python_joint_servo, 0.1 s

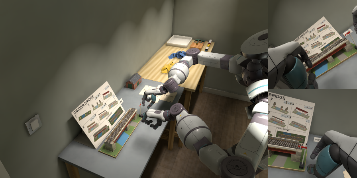R joints 102 41 -93 116 28 -78 114, 745 -48 963, 26 26 -93, 91 -39 14, 8, tips 21 38 153, 23 79 155, 9 55 88. L joints 100 69 -88 131 26 -59 69, 679 230 1024, 35 1 -94, -92 18 -34, 8, tips 24 -38 133, 26 -78 135, 9 -55 92. Torso joints 475. Camera 504 1187 1939, 22 -81 -55, -97 -25 -2
right.servo_j([1.776, 0.709, -1.629, 2.028, 0.487, -1.357, 1.984])
right.gripper.move(0.008)
right.move_thumb(0.021, 0.038, 0.153)
right.move_index(0.023, 0.079, 0.155)
right.move_middle(0.009, 0.055, 0.088)
left.servo_j([1.751, 1.197, -1.529, 2.284, 0.454, -1.038, 1.202])
left.gripper.move(0.008)
left.move_thumb(0.024, -0.038, 0.133)
left.move_index(0.026, -0.078, 0.135)
left.move_middle(0.009, -0.055, 0.092)
torso.move(0.475)

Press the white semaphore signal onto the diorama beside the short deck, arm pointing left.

right.servo_j([1.840, 0.686, -1.656, 2.131, 0.453, -1.567, 1.971])
right.move_middle(0.009, 0.054, 0.091)
left.servo_j([1.748, 1.195, -1.531, 2.283, 0.451, -1.037, 1.204])
left.gripper.move(0.009)
left.move_thumb(0.024, -0.037, 0.133)
left.move_index(0.026, -0.079, 0.135)
torso.move(0.476)
